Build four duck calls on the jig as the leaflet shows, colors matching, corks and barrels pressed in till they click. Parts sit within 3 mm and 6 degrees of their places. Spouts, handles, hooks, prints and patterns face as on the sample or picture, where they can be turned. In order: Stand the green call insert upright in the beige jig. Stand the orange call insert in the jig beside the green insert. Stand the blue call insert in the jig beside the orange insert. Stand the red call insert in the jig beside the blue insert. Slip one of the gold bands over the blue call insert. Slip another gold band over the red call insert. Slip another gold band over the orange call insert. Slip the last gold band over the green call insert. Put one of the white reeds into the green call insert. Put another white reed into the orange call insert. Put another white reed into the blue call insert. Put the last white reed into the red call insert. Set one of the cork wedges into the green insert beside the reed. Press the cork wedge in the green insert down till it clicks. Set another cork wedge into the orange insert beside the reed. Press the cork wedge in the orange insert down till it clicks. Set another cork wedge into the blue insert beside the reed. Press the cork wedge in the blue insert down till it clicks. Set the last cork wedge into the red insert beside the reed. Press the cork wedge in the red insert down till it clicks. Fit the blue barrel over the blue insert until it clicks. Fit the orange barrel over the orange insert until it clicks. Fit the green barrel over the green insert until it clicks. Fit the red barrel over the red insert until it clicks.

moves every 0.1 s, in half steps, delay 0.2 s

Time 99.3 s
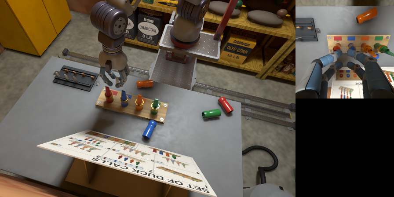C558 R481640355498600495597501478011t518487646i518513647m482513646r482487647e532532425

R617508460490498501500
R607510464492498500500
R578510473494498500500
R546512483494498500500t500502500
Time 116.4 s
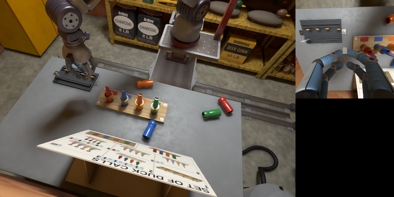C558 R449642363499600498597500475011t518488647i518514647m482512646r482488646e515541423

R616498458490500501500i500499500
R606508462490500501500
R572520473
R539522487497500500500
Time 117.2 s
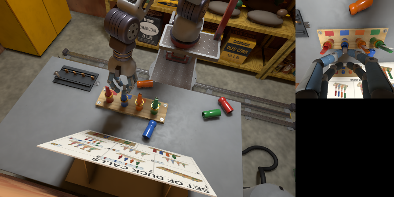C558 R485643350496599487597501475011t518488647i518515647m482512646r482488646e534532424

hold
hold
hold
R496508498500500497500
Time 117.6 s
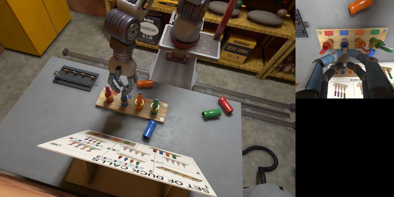C558 R485644350496599487597501475011t518488647i518515647m482512646r482488646e534532424

R495516494
R495520494
R499520496
R500522500
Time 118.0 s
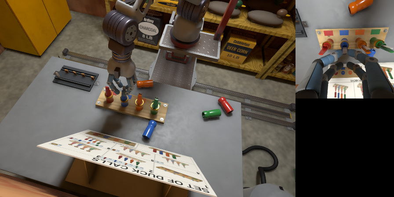C558 R484645349497599487597499475011t518488647i518515647m482512646r482488646e533533423

R500520500
Rt500501500i500499500
R500504500t500499500i500501500
Rm500501500r500499500
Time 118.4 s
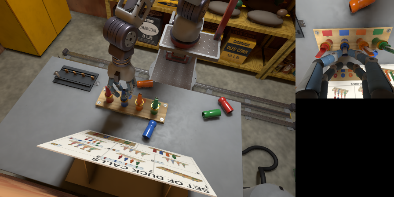C558 R484649349497599487597499475011t518488647i518515647m482512646r482488646e532534421

Rt500498500i500501500m500502500r500498500
Ri500502500
Rt500496500i500504500m500505500r500495500
Rt500496500i500503500
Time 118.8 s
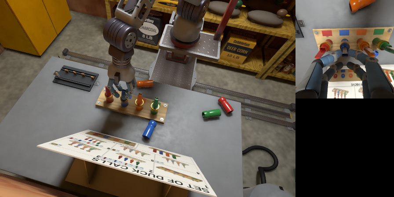C558 R484650349497599487597499475013t518486647i518516647m482513646r482488646e532534421

Ri500501499r500496500
hold
hold
hold
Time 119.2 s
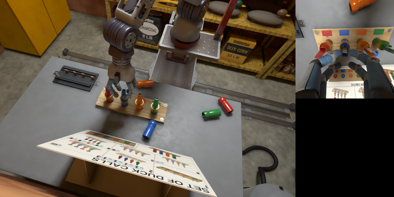C558 R484650349497599487597499475020t518482647i518518646m482517646r482483646e532534421

R499484501
R494468503501500499500
R471454510
R445452520504500499500
R415468531507502499500
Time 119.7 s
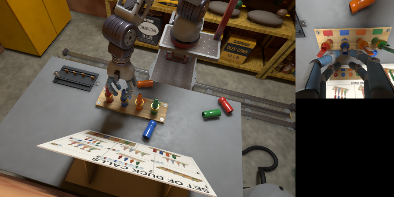C558 R483647349498599487597499475020t518482647i518518646m482517646r482482646e532533422

R393494536509502498500
R384512542509500498500
R387522542510500499500
R387530539508500500500
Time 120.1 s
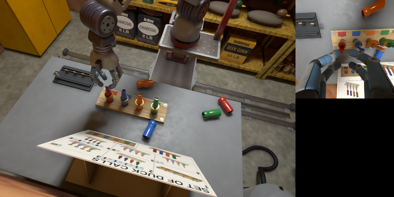C558 R467640355499600492597499474020t518482647i518518646m482518646r482482646e525536424

R387534539508500500500
R389536540507500499500
R389538540509500498500
R389538540508500500500
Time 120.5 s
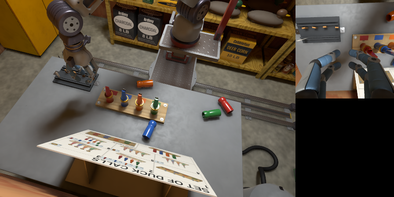C558 R443646364500600498597499475020t518482647i518518646m482518646r482482646e510545421

R390540539508500500500
R396540537508502500500
R406540533507500499500
R435532523506500500500
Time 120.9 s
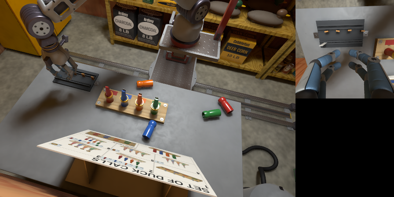C558 R420654373502600504597499475020t518482647i518518646m482518646r482482646e494560420

R460524515
R483510505
hold
hold
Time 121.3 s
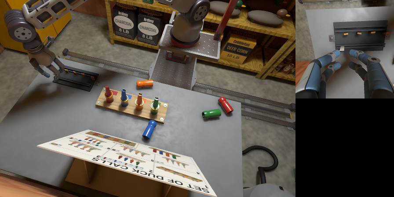C558 R405661378502600508597500474020t518482647i518518646m482518646r482482646e483574419

hold
R500500500
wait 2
R499510501
R497518503500498500500
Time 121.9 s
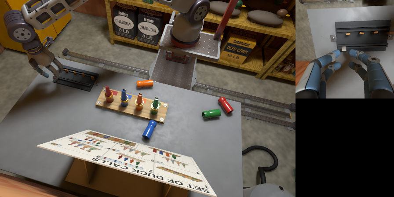C558 R404662379502600508597500474020t518482647i518518646m482518646r482482646e483574419

R499522501
R500518500
R500512500
hold
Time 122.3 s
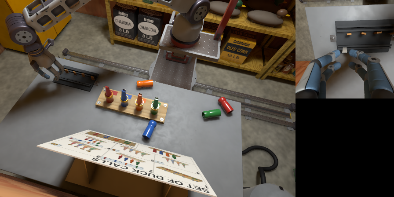C558 R404665379502600508597500475020t518482647i518518646m482518646r482482646e482575419

hold
Rt500505499i500498500m500497500r500503500
Ri500496500m500496500r500505500
hold
Rt500501500i500501500m500499500r500501500
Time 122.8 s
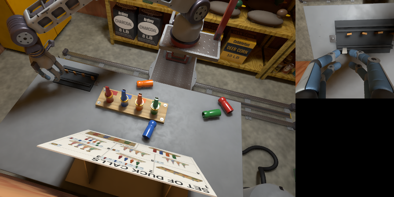C558 R404666379502600508597500475019t518483647i518518646m482517646r482482646e482576419

Rt500501500i500501500m500499500r500501500
Ri500500501
Ri500499500m500499500r500501500
Rm500499500r500502500
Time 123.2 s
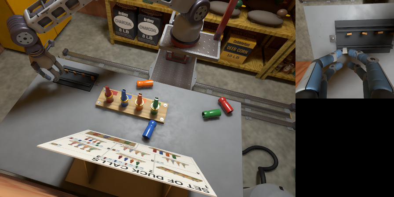C558 R404666379502600508597500475014t518487646i518516646m482514646r482486646e482576419

Ri500499500r500501500
Ri500499500m500499500
Rr500501500
hold
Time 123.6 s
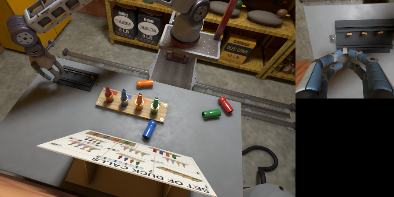C558 R404666379502600508597500475012t518487646i518515646m482513646r482488646e482576419

Ri500499500
R500492500t500501500
R500478500
R510456496m500499500
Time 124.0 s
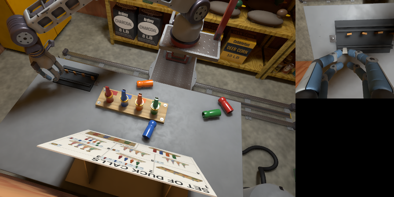C558 R404666379502600508597500475012t518487646i518515647m482512646r482488646e482576419

R529434490497500500500i500498500
R553424482496500501500
R578432470493500501500r500501500
R598450463491500502500t500501500
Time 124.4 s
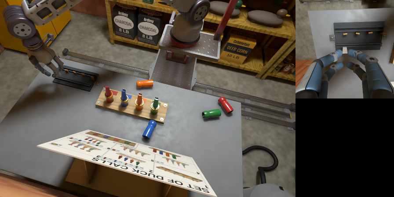C558 R408655377501600506597500475012t518487646i518515647m482512646r482488646e485571420

R607464461489500502500i500499499
R610476461489500502500
R611484460490498501500
R613488458490498501500
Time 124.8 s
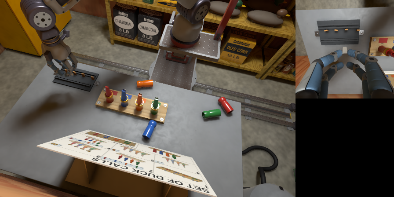C558 R428645369499600500597501475011t518487647i518514647m482512646r482489646e500553422

R612492457489500502500
R609494459489500502500
R601496463490500501500
R581500471493500501500
